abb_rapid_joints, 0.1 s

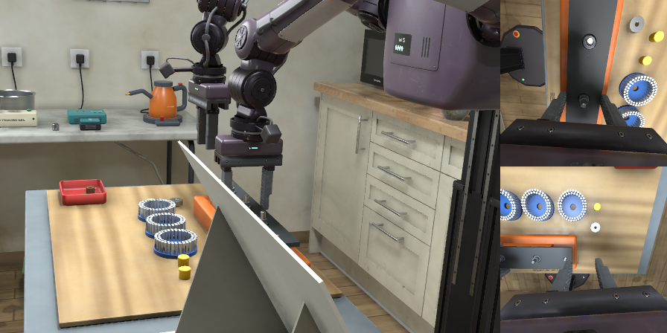R joints 116 36 -126 104 -66 15 -30, 480 -186 158, 0 0 -100, 9 -100 0, 40. L joints 104 10 -122 93 -60 12 82, 462 20 89, 0 0 -100, 100 -1 0, 60. Torso joints 787. Base. Camera 828 1040 435, -33 -91 -25, -94 33 5
T_ROB_R: MoveAbsJ [116.3,36.4,-126.1,104.4,-65.8,15.4,-30.4], vmax, fine, tool0;
T_ROB_R: g_MoveTo 39.7;
T_ROB_L: MoveAbsJ [103.9,9.8,-121.8,93.5,-59.6,11.6,82.3], vmax, fine, tool0;
T_ROB_L: g_MoveTo 59.6;
Set_torso [787.3];
Set_base [0.0,0.0,0.0];

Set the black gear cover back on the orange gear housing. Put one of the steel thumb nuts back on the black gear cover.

T_ROB_L: MoveAbsJ [103.8,9.8,-121.8,93.5,-59.6,11.6,82.3], vmax, fine, tool0;
T_ROB_L: g_MoveTo 73.6;
